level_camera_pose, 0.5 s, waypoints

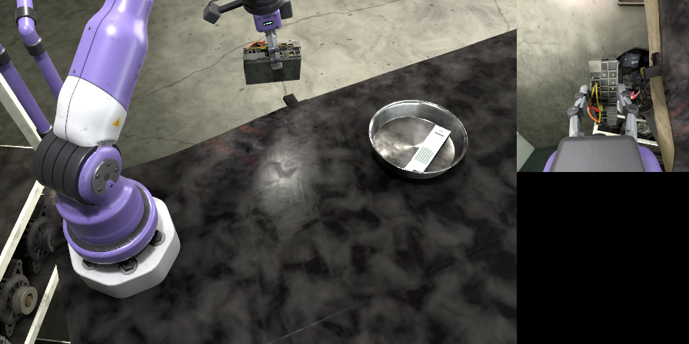R -3 588 702, 12 99 8, 11 7 -99, 41. Camera 1545, -4 81 59, 100 6 0
R499647426512599508511507401041

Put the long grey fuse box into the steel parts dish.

R528625407508599513551507414030
